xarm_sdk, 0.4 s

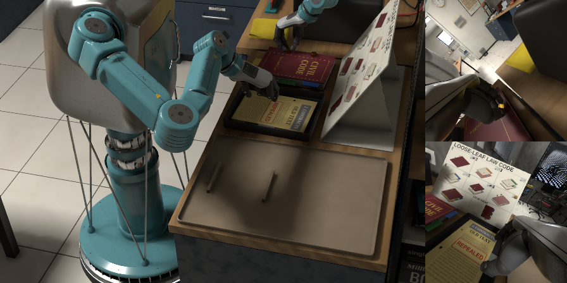R 436 -21 103, 2 33 -94, 100 -6 0, 37, tips 15 11 124, 15 82 126, 6 43 74. L 436 328 50, 0 0 -100, 100 -10 0, 7, tips 15 -36 124, 23 -59 125, 6 -58 125. Base. Camera 806 -1446 1143, -27 73 -63, 95 30 -5
right.set_servo_cartesian([435.7, -21.0, 103.0, 179.8, -19.2, 86.8])
right.set_gripper_position(325)
right.move_thumb(15.4, 11.1, 124.4)
right.move_index(15.4, 82.1, 125.6)
right.move_middle(6.4, 43.5, 74.1)
left.set_servo_cartesian([436.0, 328.2, 49.6, 180.0, 0.0, 84.3])
left.set_gripper_position(65)
left.move_thumb(14.9, -36.2, 123.9)
left.move_index(23.4, -59.5, 125.1)
left.move_middle(5.8, -57.6, 125.3)
base.move(0.0, 0.0, 0.0)

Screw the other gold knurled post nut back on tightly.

right.set_servo_cartesian([436.1, -21.0, 103.1, 179.8, -19.2, 86.7])
right.set_gripper_position(323)
right.move_thumb(15.9, 11.0, 124.4)
right.move_index(15.5, 82.6, 125.9)
right.move_middle(6.3, 43.6, 73.8)
left.set_servo_cartesian([435.9, 328.5, 49.0, 180.0, 0.1, 89.1])
left.set_gripper_position(29)
left.move_thumb(14.9, -38.2, 122.9)
left.move_index(23.6, -56.5, 124.5)
left.move_middle(6.0, -57.3, 125.3)
base.move(0.0, 0.1, 0.0)
